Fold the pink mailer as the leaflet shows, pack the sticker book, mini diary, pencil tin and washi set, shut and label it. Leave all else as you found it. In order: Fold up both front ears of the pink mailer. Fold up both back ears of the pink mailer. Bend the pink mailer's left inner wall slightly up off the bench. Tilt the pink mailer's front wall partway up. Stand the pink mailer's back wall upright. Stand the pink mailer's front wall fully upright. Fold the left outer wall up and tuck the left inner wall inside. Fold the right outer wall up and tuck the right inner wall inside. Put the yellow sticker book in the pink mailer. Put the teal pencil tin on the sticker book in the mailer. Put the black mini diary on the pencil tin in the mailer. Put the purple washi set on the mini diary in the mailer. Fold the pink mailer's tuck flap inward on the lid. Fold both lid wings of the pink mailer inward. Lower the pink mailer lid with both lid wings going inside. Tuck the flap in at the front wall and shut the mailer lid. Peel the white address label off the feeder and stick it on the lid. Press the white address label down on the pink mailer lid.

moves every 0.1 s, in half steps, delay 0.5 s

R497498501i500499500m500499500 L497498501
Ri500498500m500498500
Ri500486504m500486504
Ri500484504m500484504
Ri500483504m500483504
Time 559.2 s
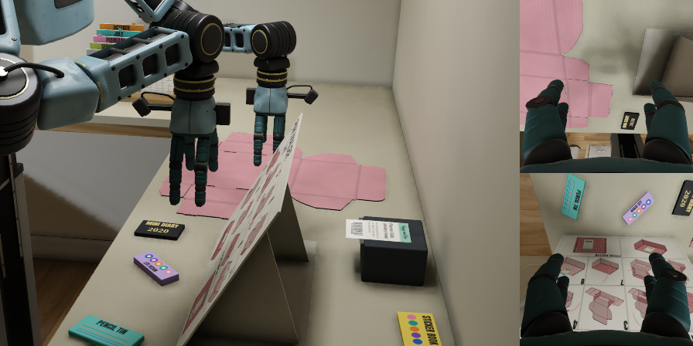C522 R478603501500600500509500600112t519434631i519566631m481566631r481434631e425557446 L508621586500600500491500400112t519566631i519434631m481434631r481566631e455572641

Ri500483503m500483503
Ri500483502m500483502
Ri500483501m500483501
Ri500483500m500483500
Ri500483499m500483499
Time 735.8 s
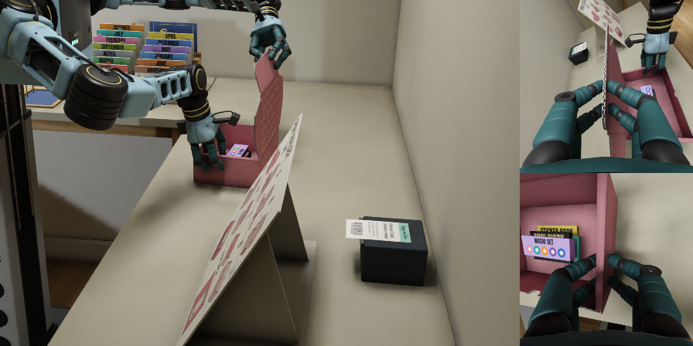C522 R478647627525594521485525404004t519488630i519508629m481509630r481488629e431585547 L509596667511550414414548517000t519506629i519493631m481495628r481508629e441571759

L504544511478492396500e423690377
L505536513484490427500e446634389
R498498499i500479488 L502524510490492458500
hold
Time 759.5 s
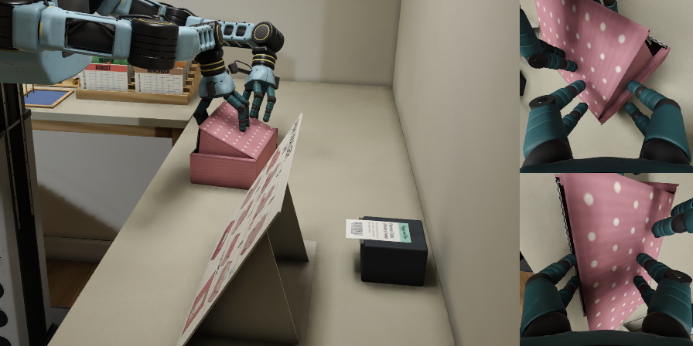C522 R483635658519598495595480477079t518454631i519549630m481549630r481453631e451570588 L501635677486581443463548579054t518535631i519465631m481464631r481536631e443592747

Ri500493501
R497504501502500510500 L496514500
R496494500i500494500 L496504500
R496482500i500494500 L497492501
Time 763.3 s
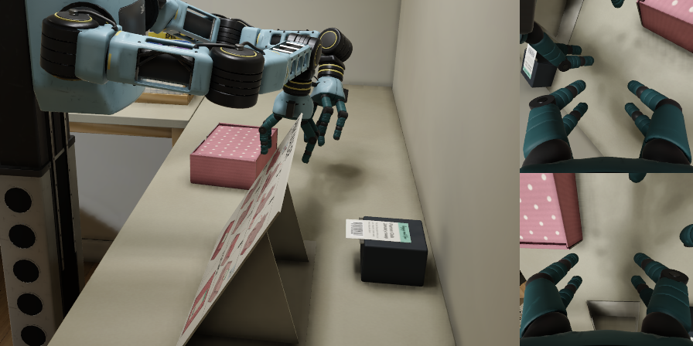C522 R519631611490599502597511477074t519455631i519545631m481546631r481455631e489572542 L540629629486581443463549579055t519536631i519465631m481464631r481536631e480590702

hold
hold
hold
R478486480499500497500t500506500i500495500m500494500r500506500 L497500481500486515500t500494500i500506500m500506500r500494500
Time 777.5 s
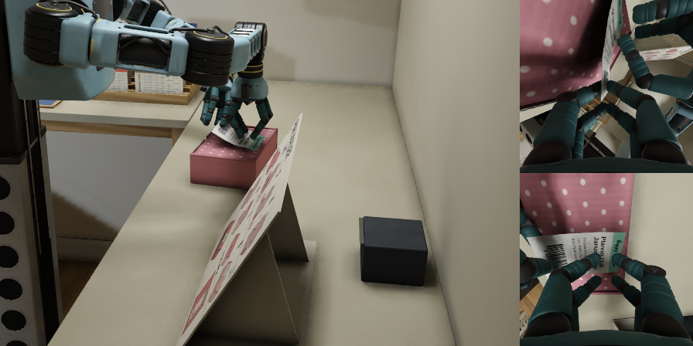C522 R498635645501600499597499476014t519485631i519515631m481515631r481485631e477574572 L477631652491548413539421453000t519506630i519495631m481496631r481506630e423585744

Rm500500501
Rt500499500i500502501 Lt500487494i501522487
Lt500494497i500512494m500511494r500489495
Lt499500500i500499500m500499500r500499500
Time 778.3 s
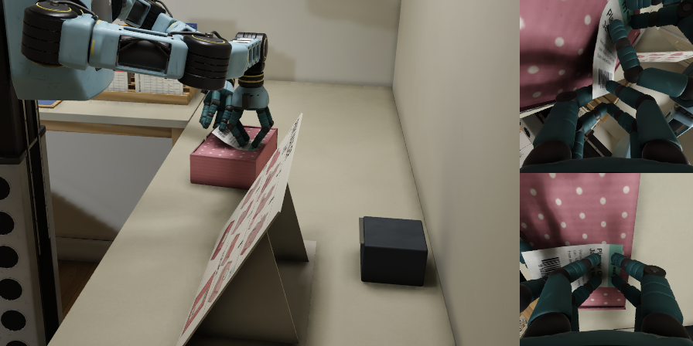C522 R499638646502600500597498476012t519485631i519514630m481515630r481485631e476575574 L477632652490548413542423452000t519506630i519494631m481496631r481506630e424585744

Rt500506498 Lt500507500i500489499
Rt500504498i500495498m500495498r500506498 Lt500503500i500492499
Rt500502500m500498500r500502500 Lm500498500
Rt500500501i500501501m500500501r500499501 Li500496500r500501500
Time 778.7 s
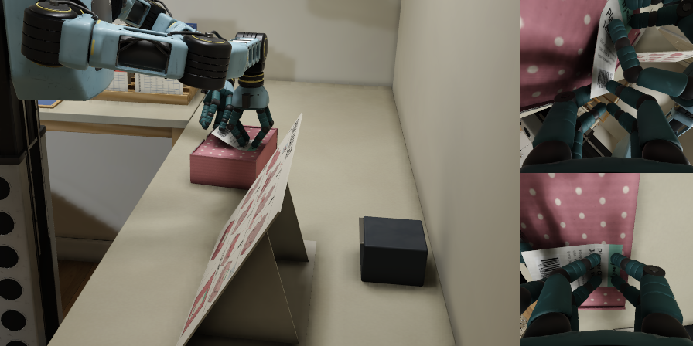C522 R499638646502600500597498476012t519485631i519513630m481515631r481485631e476575574 L477632651490548413542423452000t519507630i519492631m481493631r481508631e424585744

R500510496499500497500m500501501 Li500498500
R500510496498500495500i500502501r500498501 L496500500
Rt500499501i500503501m500502501r500497501 L490500502i500500501
Rt500498502i500504502m500503502 L483500504i500501501
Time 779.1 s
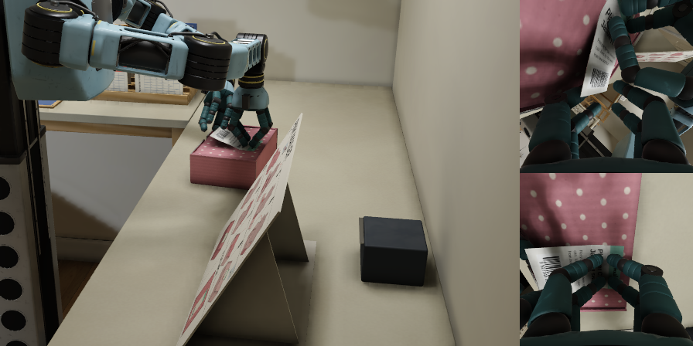C522 R498639647501600500597499476002t518489629i519508628m481509628r481492628e476575574 L477632651490548413542423452019t519517631i519481630m481484631r481516631e424585744

R500510496497500497500m500504502r500496502 L471496507i500501501
R500510496496500494500t500498502i500504502r500496502 L457494509
R500512496497502492500t500498501r500496501 L455492509
Ri500503501m500503501 L464494506
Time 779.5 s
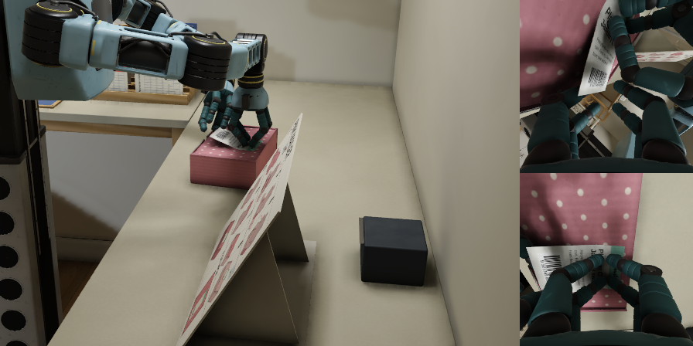C522 R498639647502600500597498476002t518489629i519508628m481509628r481492628e476575574 L477632651490548413542423452021t519517631i519480630m481483631r481517631e424585744

Rr500498501
R501512494
Rt500500501i500499500m500499500r500500501 Li500499500
Ri500498499m500498499r500501500 L498498499
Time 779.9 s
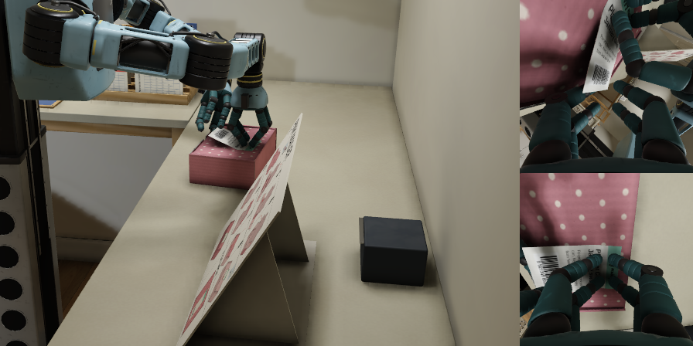C522 R498638647504600500597496476008t518487630i519511630m481512630r481489630e476574574 L473632653490548413542423452017t519517631i519484631m481483631r481517631e421581746

Li500501500
Ri500499500m500499500r500500501
Rt500498501i500501500m500501500r500498501 L503500497
Rm500502501 L503500497
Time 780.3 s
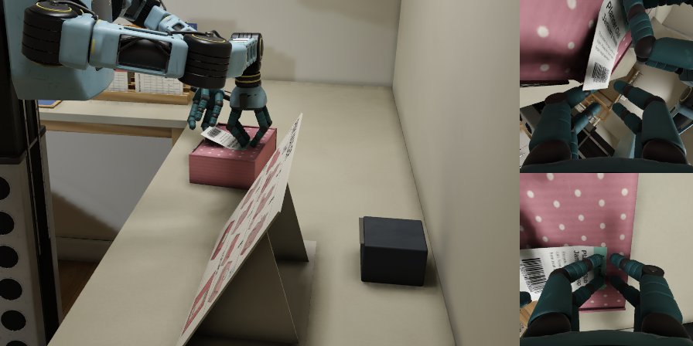C522 R498639647505600500597495475008t518488630i519512630m481513630r481489629e476574574 L470632653490548413542423452018t519517631i519482631m481483631r481517631e420580747

hold
Ri500502501r500497502
hold
hold
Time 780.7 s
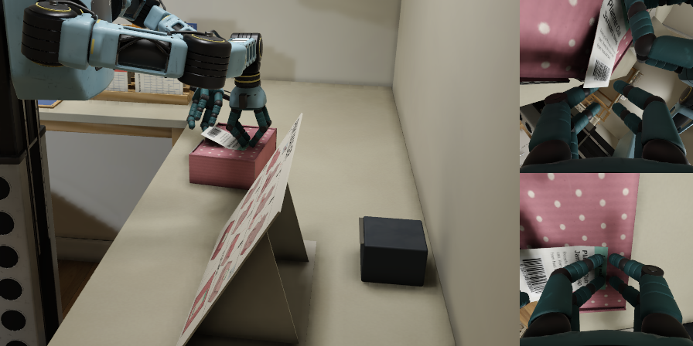C522 R498639647506600500597495475006t518489629i519511630m481512630r481490629e476574573 L470631653490548413542423452018t519517631i519483631m481483631r481517631e420580747

R498488495499500502500t500497501 L484492512
R490468498499498506500 L470484533501500503500
R458458506501498507500 L474476565502500505500
R426462515t500498501i500502500m500502501r500497501 L484470591502500510500
R409490519500500504500t500499501 L498468608503500512500
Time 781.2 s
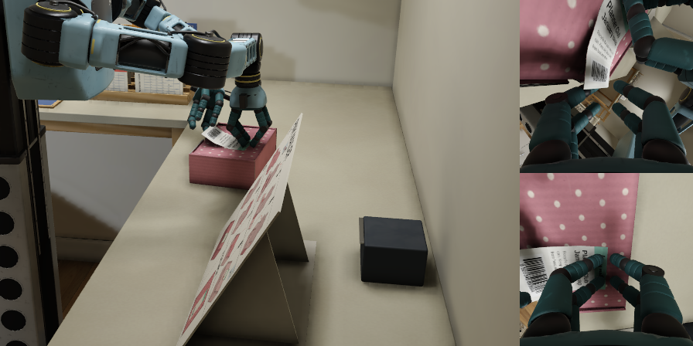C522 R498639647506600499597495475008t518489629i519512630m481513630r481489629e476574573 L470631653490548413542423452018t519517631i519483631m481483631r481517631e420580747

R416520518500500504500 L506468612503500512500
R442542512502500505500r500499500 L509474598502500510500
R469546506502500505500 L509478578500500509500
R485534500 L505486548
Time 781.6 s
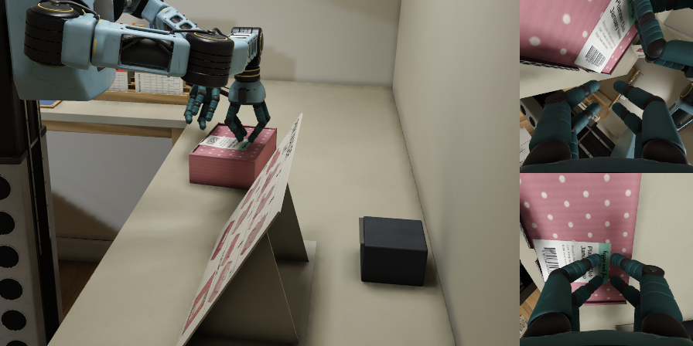C522 R495635647503600500597497476011t518486630i519513631m481513630r481487631e477573573 L467629660489549413544424452018t519517631i519483631m481483631r481517631e417573748

R492518499500500500500
R494516499499500493500 L500498509
R495516498497500488500i500500501
R496514498497500488500i500499501
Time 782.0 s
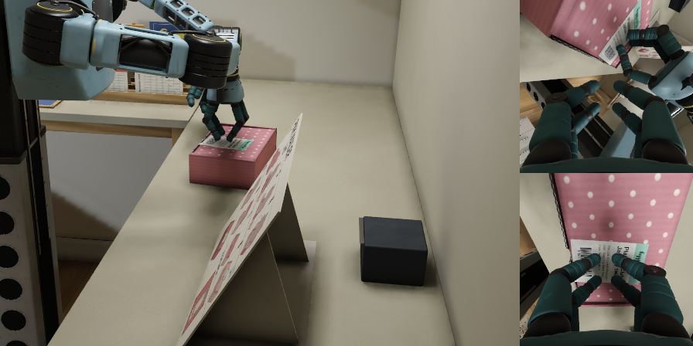C522 R483637650501600500597499476014t518485631i519515631m481515631r481485631e476574574 L468624677486550414548428451018t519517631i519483631m481483631r481517631e413562750

Rt500498501r500498501
hold
Rt500496502r500497502
Rm500498500r500496502
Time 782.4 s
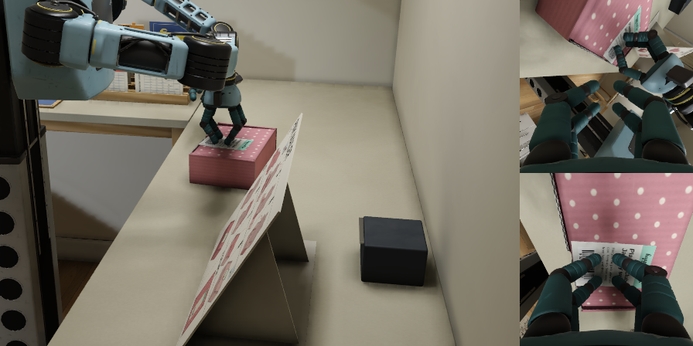C522 R482639651504600500597496476013t518486630i519516631m481516631r481486630e476575575 L468623682485549414550429451018t519517631i519483631m481483631r481517631e412560750

hold
Rt501495502i500499499m500499500
Rr500495502
Ri500499499m500501500 L498500499
Rt501494503
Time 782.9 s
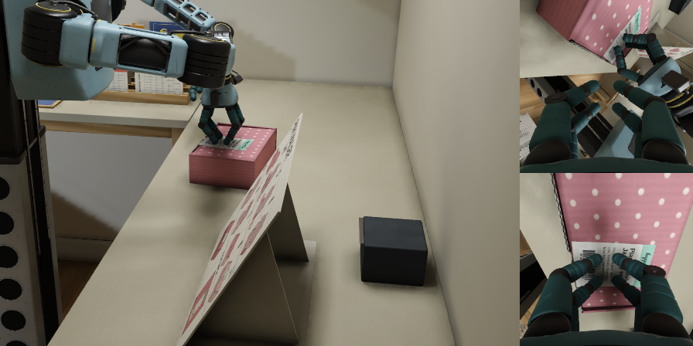C522 R482639651506600499597494476012t518487630i519515631m481514631r481487630e476575575 L468623682485549414550429451018t519517631i519483631m481483631r481517631e413560750

Rr500494503
Rt501493503
hold
Rr500493503
R499516497t501493503
R499502497t501479502i500512501m500511500r500480502 L500488500t500512500i500488500m500488500r500512500
R499480497499500502500t501466500i500524501m500523500r500464500 L498468499t500524500i500476500m500476500r500524500
R493448490500500504500t500459498i500527500m500526500r500455497 L498450499t500524500i500476500m500475500r500525500
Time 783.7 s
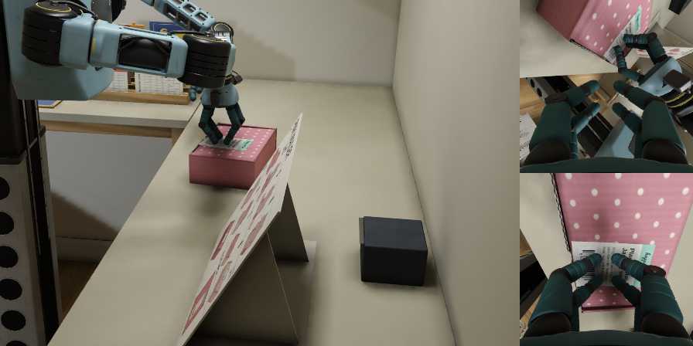C522 R482639651506600499597494476011t519487631i519514631m481515631r481486631e476575575 L468623682485549414550429451018t519517631i519483631m481483631r481517631e412560750

R485414480501500507500t500462494r500460494 L496442498
R468400453501500507500t499493498r500491498 L495450496
R449410423t500508501r500507501 L495468496
R435430404t500514502r500514502
R431446398499500502500e501488409
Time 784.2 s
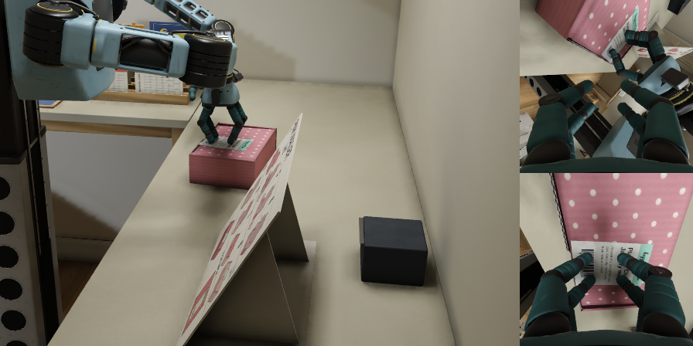C522 R482636651505600499597495476057t519458632i519532632m481532632r481460632e476574575 L469620682485549414550429451054t519536631i519466632m481466632r481534632e411557750

R436458407t500504501
R447468422
R461478446
R477488468
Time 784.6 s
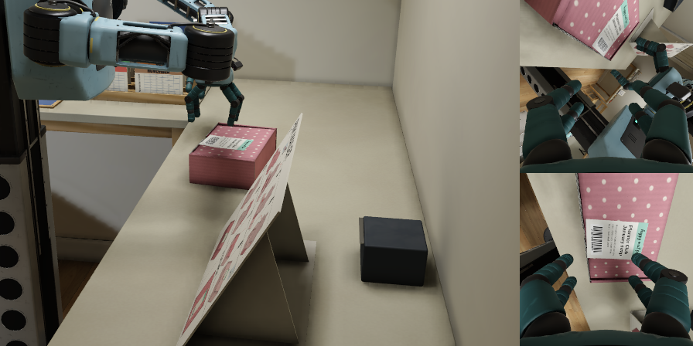C522 R475622641502600500597498476073t519453630i519542631m481542631r481452630e478568564 L468613682485549414550429451068t519543631i519458631m481457631r481543631e410553749

R489494484
hold
hold
hold
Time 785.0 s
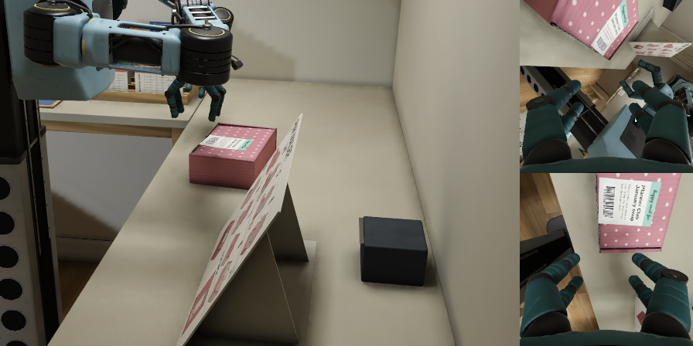C522 R466616628502600501597498476069t519457631i519542631m481542631r481456631e477567553 L468613682485549414550429451068t519543631i519458631m481457631r481543631e410553749

hold
hold
L497498497
hold
hold
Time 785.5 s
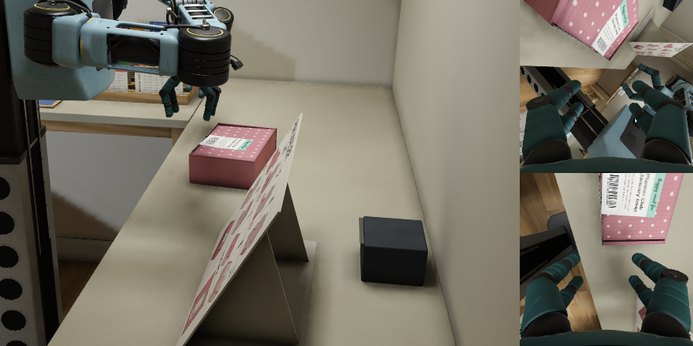C522 R465615626502600500597498476069t519457631i519542631m481542631r481456631e477566551 L468613682485549414550429451068t519543631i519458631m481457631r481543631e410553749

hold
R514512517t500511500i500488501m500489500r500513501
R534526537
R553540558t500511499i500488500m500489499r500512500
R565550570t500507500m500493500r500507500
R570554574t500505499i500494499m500494499r500506499
R572556575t500504500i500495500m500496500r500505500
R565566570t500501500i500498500r500502500
R555574559502500496500t500505500i500493499m500493499r500507499
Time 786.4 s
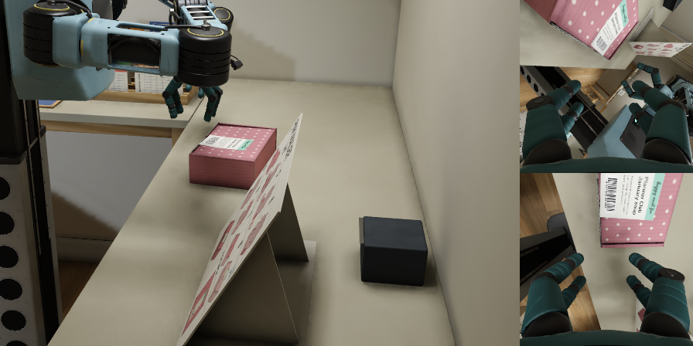C522 R469618630501600499597499476051t519466631i519534632m481534631r481466632e477568556 L468613682485549414550429451068t519543631i519458631m481457631r481543631e410553749

R537576540502500495500t500501500i500497500m500498500r500503500
R520566520t500505499i500492498m500493498r500508498
R515544505502500495500t499500500i500501500m500501500r500499500
R514524497
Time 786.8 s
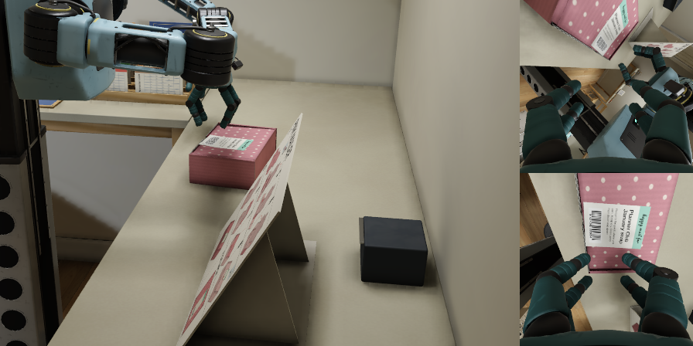C522 R480626642501600499597499476039t519472631i519527631m481528631r481472631e477571568 L468613682485549414550429451068t519543631i519458631m481457631r481543631e410553749

R518508495t500499501i500504501
R521508492i500504501m500502501r500498501
R526508492r500499501
R526508492t500502500i500501501m500500501
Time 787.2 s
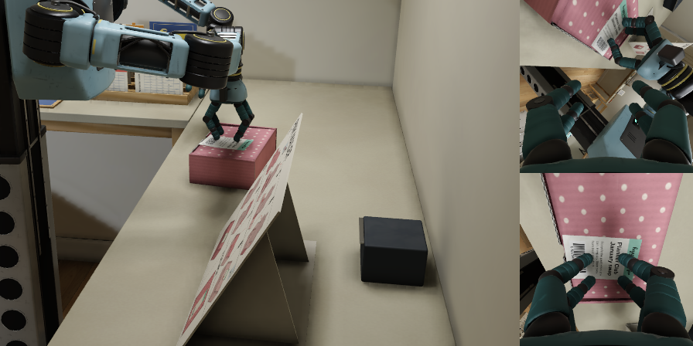C522 R486638649502600499597498476030t519475631i519522630m481523630r481477630e476575573 L468613682485549414550429451068t519543631i519458631m481457631r481543631e410553749

R520508494t500505499i500494499m500495499r500507499
Rt500508498i500489498m500490498r500514497
R507508494t500508498r500516497
Rt500505499i500496499m500496499r500511498
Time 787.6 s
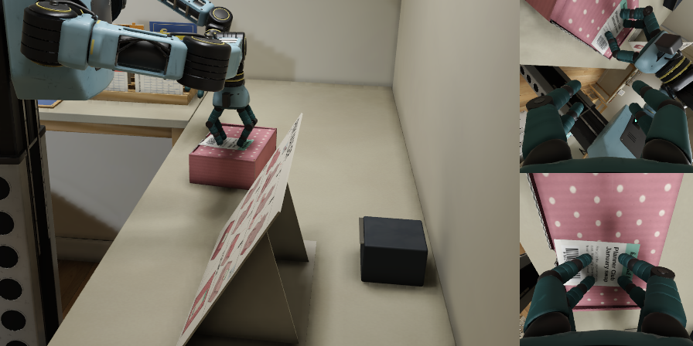C522 R488639648503600500597498476036t518472631i519524631m481525630r481474631e476575573 L468613682485549414550429451068t519543631i519458631m481457631r481543631e410553749

Rt500501500i500501500m500502500r500503500
Rt500499501i500504501m500505501r500497501
R497494497498500499500t500504500i500496500m500497500r500503500
R493474497499500502500t500506499i500491498m500492498r500508498
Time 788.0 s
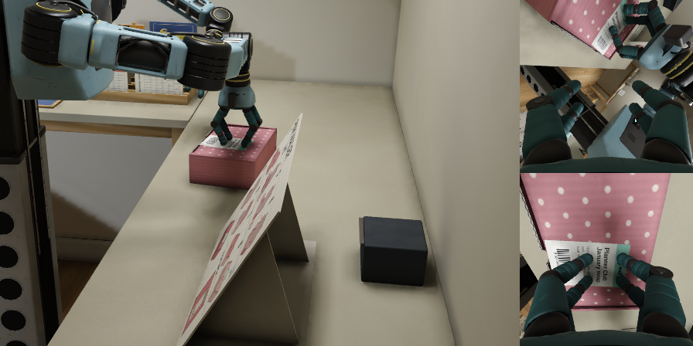C522 R491639648502600500597498476025t518477630i519519630m481519629r481476630e476575573 L468613682485549414550429451068t519543631i519458631m481457631r481543631e410554749

R472464503t500507499m500490498
R442464512t500506499i500491498m500491498r500509498
R423484516t500497502i500505503m500505503r500495503
R438496512t500497502i500505503m500505503r500495503
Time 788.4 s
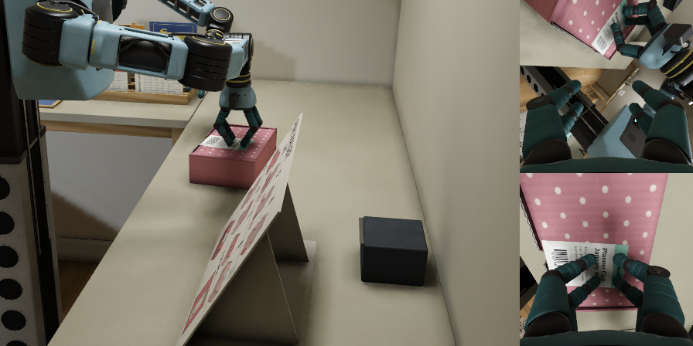C522 R492639648503600500597497476022t519479630i519517629m481518629r481483629e476575573 L468613682485549414550429451068t519543631i519458631m481457631r481543631e410553749

Rt500500501i500500501m500500501r500500501
Rt500499500i500502501m500503501r500497501
Rt500503499i500497499m500497499r500504499
Rt500499500i500502501m500502501r500498501
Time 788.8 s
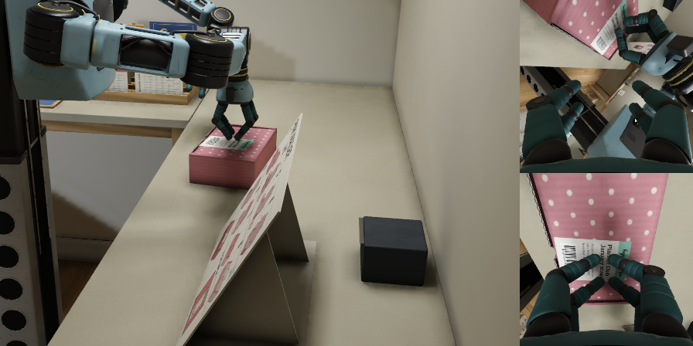C522 R488635649502600500597498476007t519486629i519509628m481509627r481490628e476573573 L468613682485549414550429451068t519543631i519458631m481457631r481543631e410553749

Rt500503499i500497499m500496499r500504499
R527516492t500505498i500493497m500492497r500508497
R568538484t500507498i500490496m500490496r500510496
R576542481t500499502i500505502m500505502r500495502
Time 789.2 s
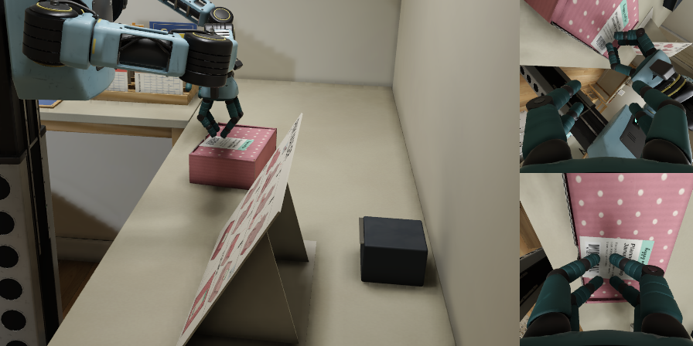C522 R481635650502600500597498476011t519484630i519511630m481512630r481487630e476574574 L468613682485549414550429451068t519543631i519458631m481457631r481543631e410553749

R553530484
hold
Rt500498501i500507502m500506502r500495502
Ri500506501m500506501r500496501
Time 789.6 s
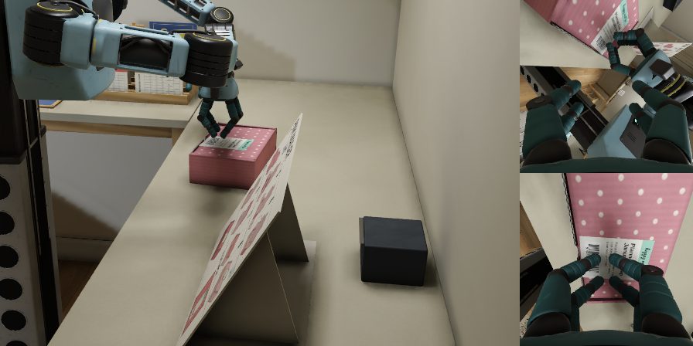C522 R482635650502600500597498476007t519486629i519510629m481510629r481490629e476574574 L468613682485549414550429451068t519543631i519458631m481457631r481543631e410553749

Rm500506502r500496501
R504506495t500492500i500515501m500516502r500487501
R502482496t500478500i500530500m500530501r500472500
R494452493t500466498i500541498m500543498r500460498
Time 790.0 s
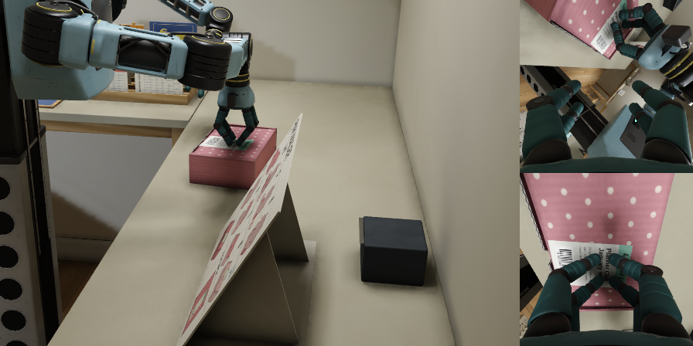C522 R490639648502600501597499476010t519485631i519511630m481511630r481488630e476575573 L468613682485549414550429451068t519543631i519458631m481457631r481543631e410553749

R477416483t500476499m500541496r500470498
R452398466500500500500t500491499i500511499m500513498r500489499
R422408439t500502501i500497501m500497501r500502501
R402426420i500492502m500489502r500506501
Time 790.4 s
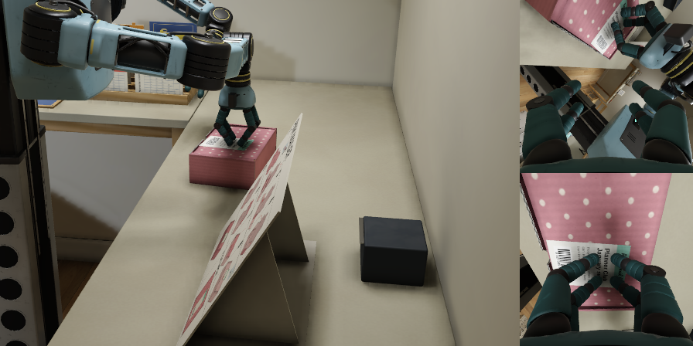C522 R491639648502600500597498476020t519481631i519517630m481516630r481483631e476575573 L468613682485549414550429451068t519543631i519458631m481457631r481543631e410554749

R395444410
R400456415
R414468427
R435476445
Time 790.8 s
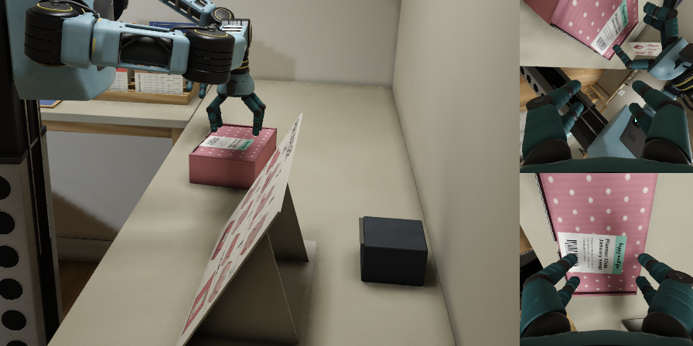C522 R487627645502600500597498476080t519454630i519550630m481553629r481452630e478569567 L468613682485549414550429451068t519543631i519458631m481457631r481543631e410553749

R460486467
R479492482
hold
hold
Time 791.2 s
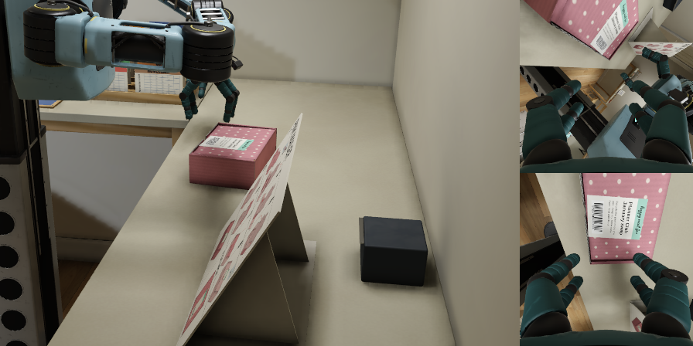C522 R472617632503600501597498476070t519457631i519543631m481544631r481457631e478566554 L468613682485549414550429451068t519543631i519458631m481457631r481543631e410553749

hold
hold
hold
hold
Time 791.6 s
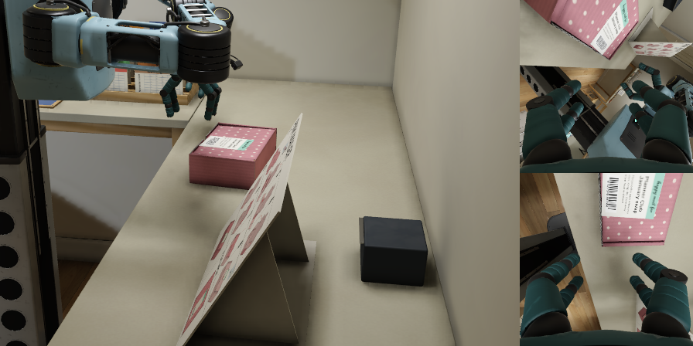C522 R465615627502600500597498476070t519457631i519543631m481543631r481457631e477565552 L468613682485549414550429451068t519543631i519458631m481457631r481543631e410553749

hold
hold
hold
hold
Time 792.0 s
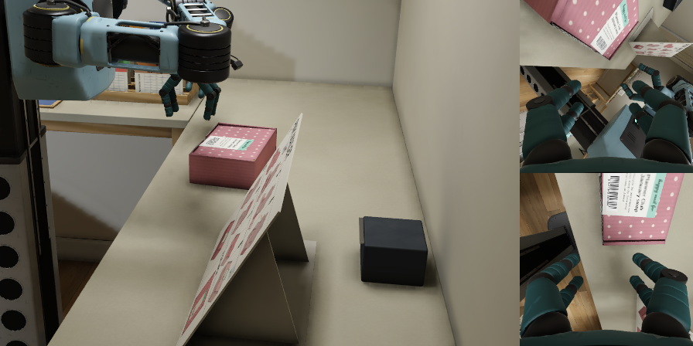C522 R465615627502600500597498476070t519457631i519543631m481543631r481457631e477565552 L468613682485549414550429451068t519543631i519458631m481457631r481543631e410553749

hold
hold
hold
hold
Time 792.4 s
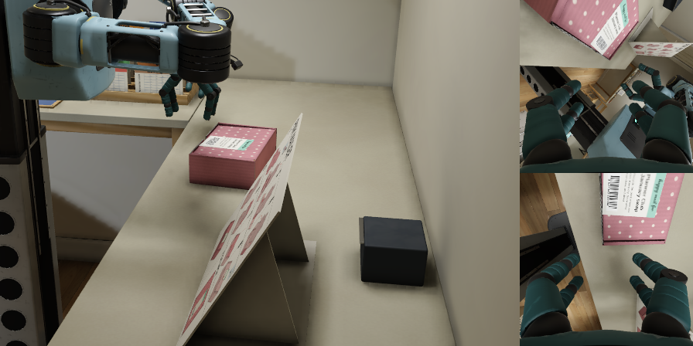C522 R465615627502600500597498476070t519457631i519543631m481543631r481457631e477565552 L468613682485549414550429451068t519543631i519458631m481457631r481543631e410553749

done
